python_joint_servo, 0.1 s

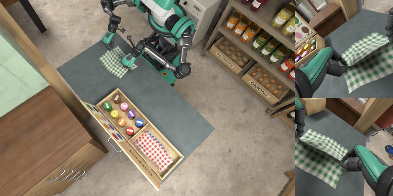R joints 80 46 -50 125 53 -94 64, 528 -101 56, -1 15 -99, 100 2 0, 0, tips 15 43 125, 16 57 125, 7 45 62, -10 43 56, -22 42 51. L joints 90 46 -61 121 56 -88 66, 541 83 57, -1 -14 -99, -100 5 0, 0, tips 12 -36 124, 18 -48 125, 6 -45 63, -10 -43 56, -22 -42 51. Torso joints 112. Base. Camera 973 692 1264, -29 -24 -93, -73 68 5
right.servo_j([1.400, 0.808, -0.871, 2.185, 0.925, -1.635, 1.123])
right.gripper.move(0.000)
right.move_thumb(0.015, 0.043, 0.125)
right.move_index(0.016, 0.057, 0.125)
right.move_middle(0.007, 0.045, 0.062)
right.move_ring(-0.010, 0.043, 0.056)
right.move_little(-0.022, 0.042, 0.051)
left.servo_j([1.575, 0.806, -1.058, 2.117, 0.984, -1.537, 1.151])
left.gripper.move(0.000)
left.move_thumb(0.012, -0.036, 0.124)
left.move_index(0.018, -0.048, 0.125)
left.move_middle(0.006, -0.045, 0.063)
left.move_ring(-0.010, -0.043, 0.056)
left.move_little(-0.022, -0.042, 0.051)
torso.move(0.112)
base.move(0.000, 0.000, 0.000)

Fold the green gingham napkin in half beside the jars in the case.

right.servo_j([1.436, 0.790, -0.851, 2.164, 0.954, -1.667, 1.112])
right.move_thumb(0.016, 0.054, 0.121)
right.move_index(0.017, 0.047, 0.122)
right.move_ring(-0.010, 0.044, 0.056)
right.move_little(-0.021, 0.042, 0.051)
left.servo_j([1.603, 0.792, -1.036, 2.103, 1.015, -1.567, 1.141])
left.move_thumb(0.016, -0.047, 0.121)
left.move_index(0.019, -0.037, 0.119)
left.move_ring(-0.011, -0.043, 0.056)
